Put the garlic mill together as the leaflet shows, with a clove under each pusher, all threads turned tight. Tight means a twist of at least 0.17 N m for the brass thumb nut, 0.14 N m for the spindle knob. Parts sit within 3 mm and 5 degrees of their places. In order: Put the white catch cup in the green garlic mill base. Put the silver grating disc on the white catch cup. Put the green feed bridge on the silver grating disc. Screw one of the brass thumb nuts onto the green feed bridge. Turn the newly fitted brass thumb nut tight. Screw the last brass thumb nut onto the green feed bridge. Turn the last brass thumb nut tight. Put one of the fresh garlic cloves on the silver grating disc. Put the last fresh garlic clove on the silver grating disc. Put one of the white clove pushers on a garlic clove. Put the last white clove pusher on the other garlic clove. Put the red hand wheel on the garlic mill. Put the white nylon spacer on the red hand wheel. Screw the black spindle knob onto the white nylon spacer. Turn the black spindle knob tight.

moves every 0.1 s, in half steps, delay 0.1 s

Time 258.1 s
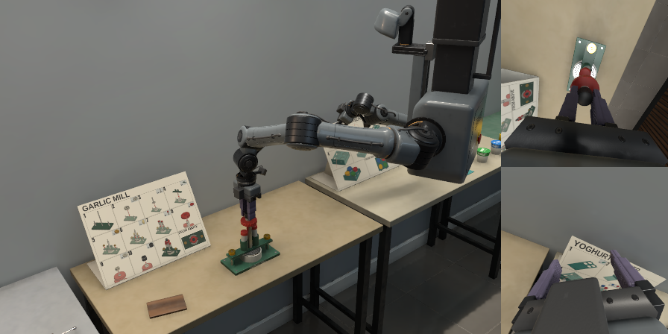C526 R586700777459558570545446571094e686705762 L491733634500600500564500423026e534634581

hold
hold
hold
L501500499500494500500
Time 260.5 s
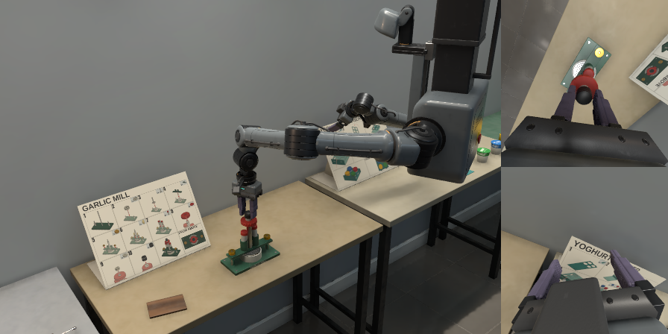C526 R586700777459558570545446571094e686705762 L491731634500600500410500543034e533640578

L500502500501440499500
L499500501500480500500
hold
hold
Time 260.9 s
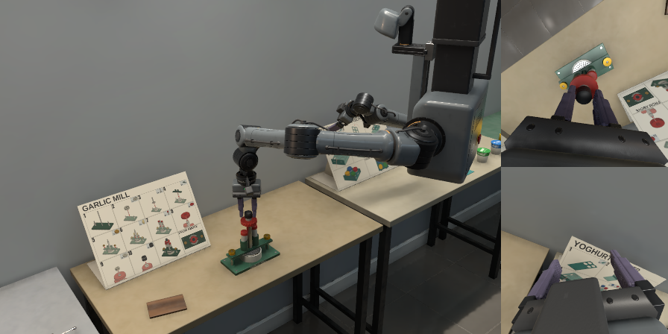C526 R586699777459558570545446571094e686705762 L491732634500600500400500507034e533639578

L500500500500500500466
hold
hold
hold
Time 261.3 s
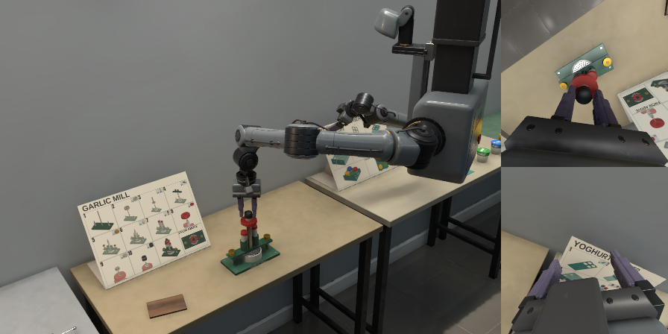C526 R586699777459558570545446571094e686705762 L491732634500600500400500507034e533639578

hold
hold
L500500500500506500500
L500500500500536500500
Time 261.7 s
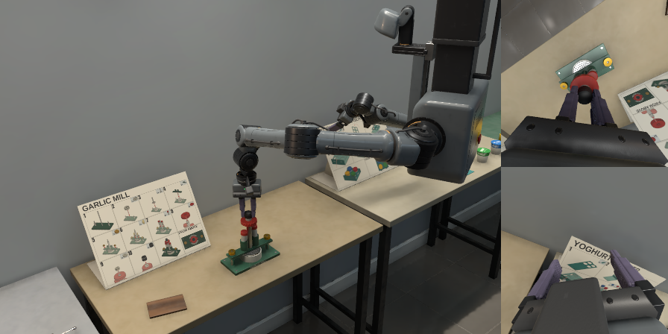C526 R586700777459558570545446571094e686705762 L491732634500600500400500508026e533639578

L500502500501570501500
L500502500501590501500e503482503
L500502500500598500500
L500502500500602500500
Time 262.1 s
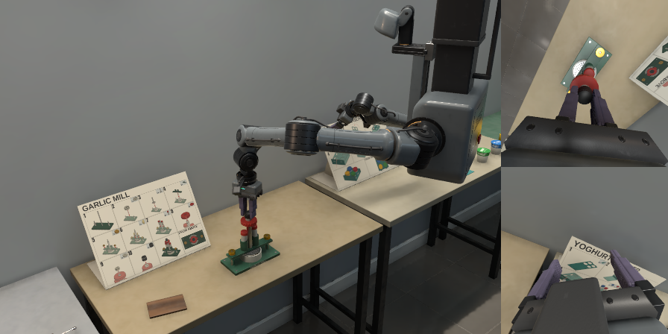C526 R586700777459558570545446571094e686705762 L491732634500600500419500559026e534637579

L500502500500602500500
L500502500501602501500e501492499
L500502500501602501500e499504499
L500502500500602500500
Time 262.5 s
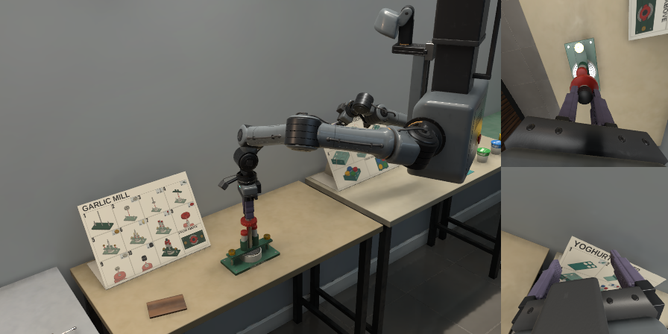C526 R586699777459558570545446571094e686705762 L491732634500600500484500599026e534634580

L500502500500604500500e500502497
L500502500500604500500
L500502500500602500500e499506499
L500502500500602500500
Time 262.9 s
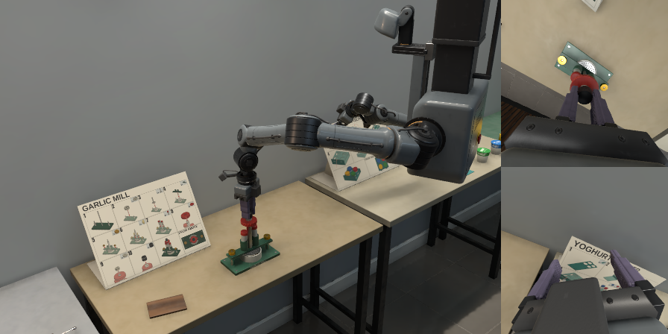C526 R586699777459558570545446571094e686705762 L491732634500600500559500581026e534634580

L500502500500600500500
L500502500500586500500e499508499
L500502500500566500500
L500502500500538500500
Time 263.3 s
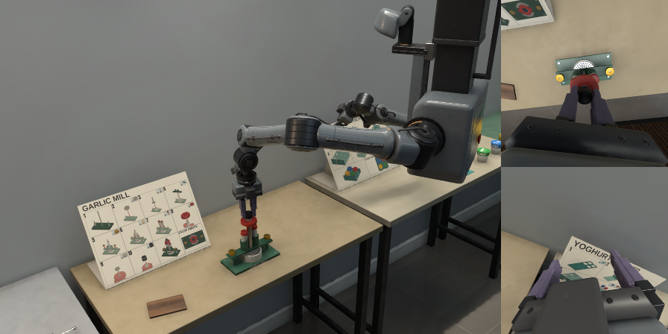C526 R586700777459558570545446571094e686705762 L491732634500600500597500526026e534635580

L500502500500514500500
hold
hold
L500502500500532500500
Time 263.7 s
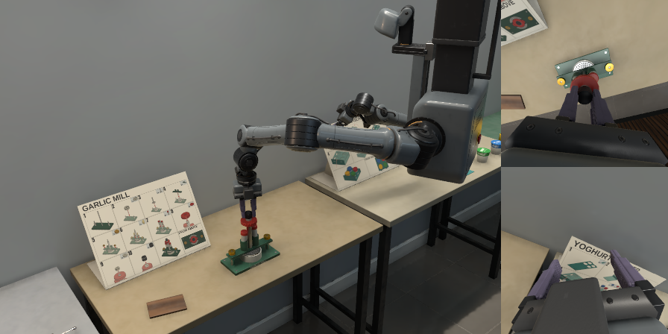C526 R586699777459558570545446571094e686705762 L491732634500600500599500515026e534635580

L500502500500558500500e500502497
L500502500500544500500
hold
hold
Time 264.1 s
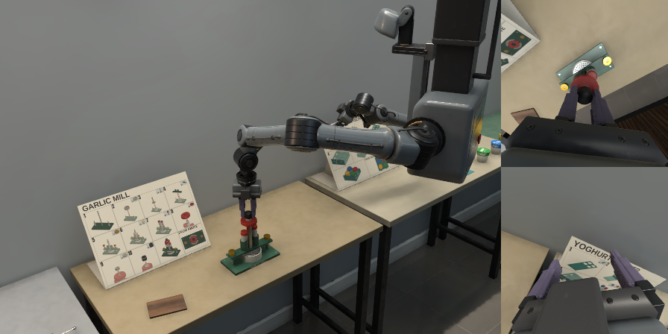C526 R586699777459558570545446571094e686705762 L491732634500600500599500487027e534635580

hold
L500502500500532500500
L500502500500558500500
L500502500500542500500
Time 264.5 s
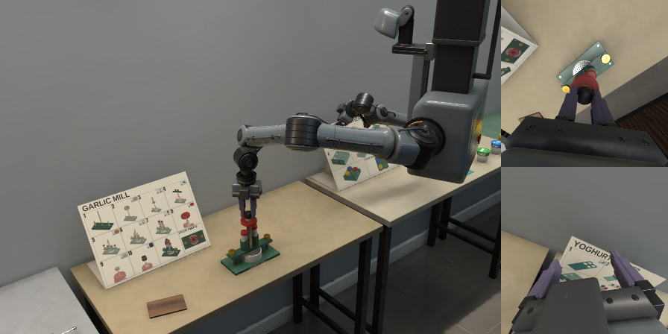C526 R586699777459558570545446571094e686705762 L491732634500600500596500472027e534634580

L500502500500516500500
hold
hold
L500502500500532500500e499508496
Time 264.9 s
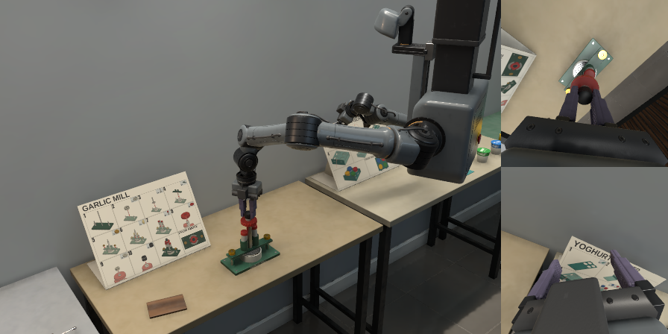C526 R586699777459558570545446571094e686705762 L491732634500600500592500460026e534633580

L500502500500558500500
L500502500500544500500
hold
hold
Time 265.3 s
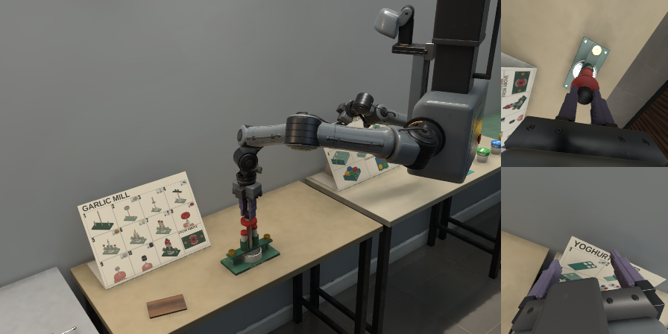C526 R586699777459558570545446571094e686705762 L491732634500600500578500437027e534634580

L501500501500502500540
L501500501500502500540
L501500501500504500540
L501500501500502500540
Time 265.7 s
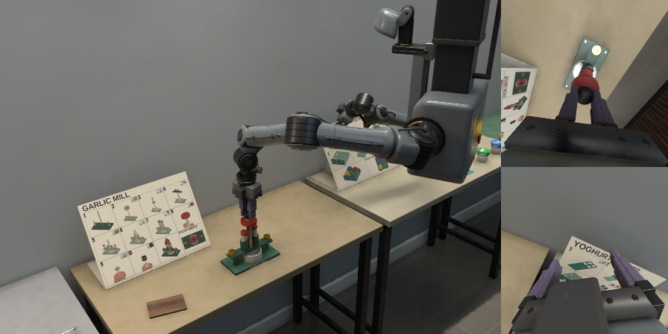C526 R586700777459558570545446571094e686705762 L491732634500600500578500437027e534634580

L500500500500502500538
hold
hold
L500500500
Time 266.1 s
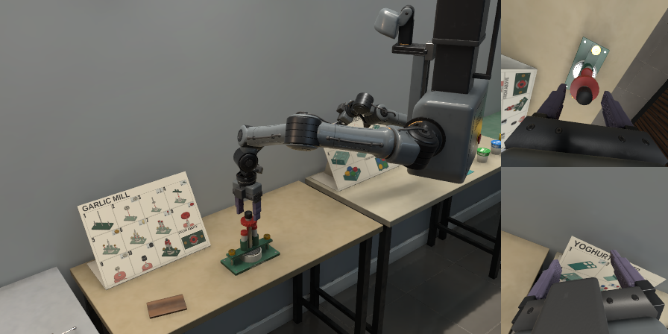C526 R586699777459558570545446571094e686705762 L491732634500600500577500436070e534634580

hold
hold
L500498500
L500484500
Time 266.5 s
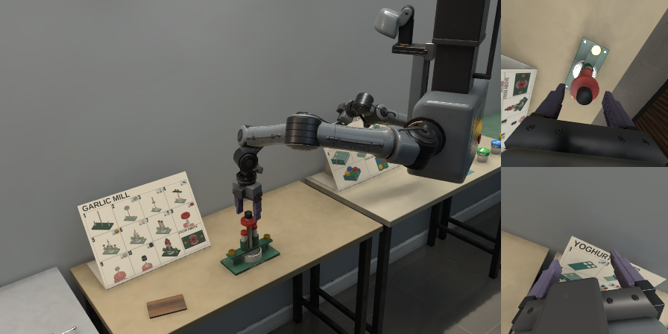C526 R586699777459558570545446571094e686705762 L491732634500600500577500436070e534634580

L503470503
L514466509
L526464517
L542458529
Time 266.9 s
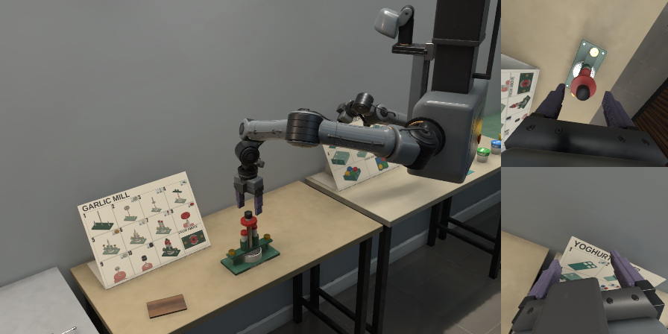C526 R586699777459558570545446571094e686705762 L493726635500600500577500436070e535631579

L554452540
L560448546
L560450543
L548460532
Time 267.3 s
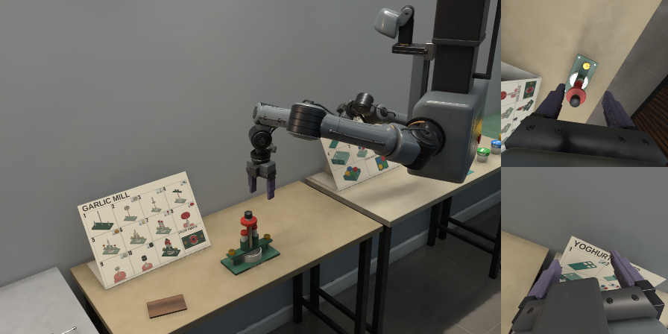C526 R586699777459558570545446571094e686705762 L505715644500600500577500436070e536626580

L533472522e509472510
L519484512e508476509
Le504490502
L501500501
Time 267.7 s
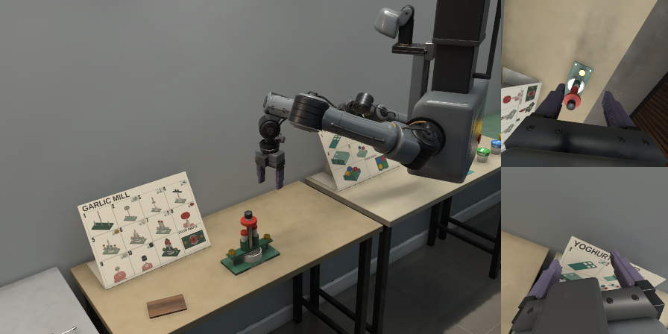C526 R586699777459558570545446571094e686705762 L512710648500600500577500436070e538620582

hold
hold
hold
hold
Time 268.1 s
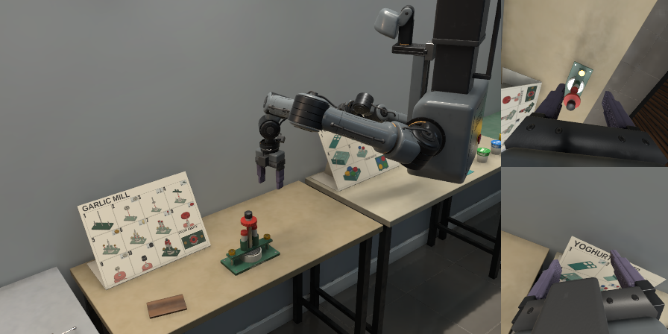C526 R586699777459558570545446571094e686705762 L512709648500600500577500436070e538620582

hold
hold
hold
hold
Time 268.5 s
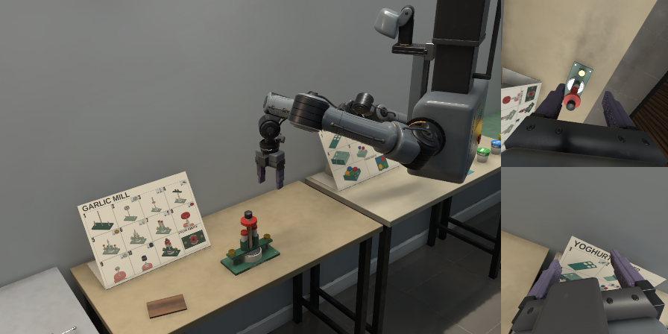C526 R586699777459558570545446571094e686705762 L512710648500600500577500436070e538620582

hold
hold
hold
hold
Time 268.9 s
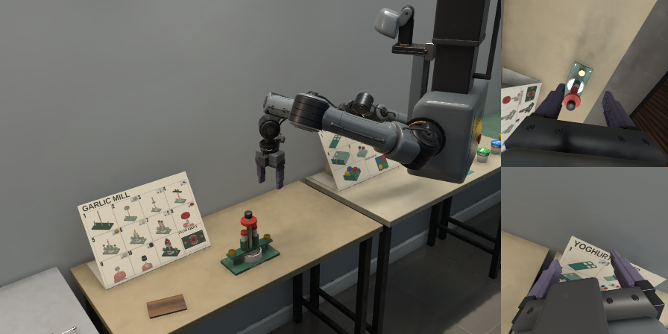C526 R586699777459558570545446571094e686705762 L512710648500600500577500436070e538620582

hold
hold
hold
hold
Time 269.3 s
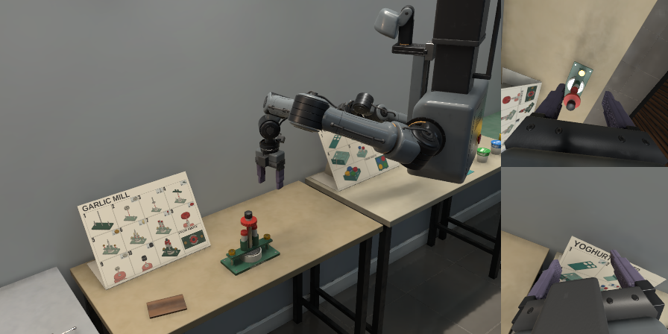C526 R586699777459558570545446571094e686705762 L512710648500600500577500436070e538620582

done
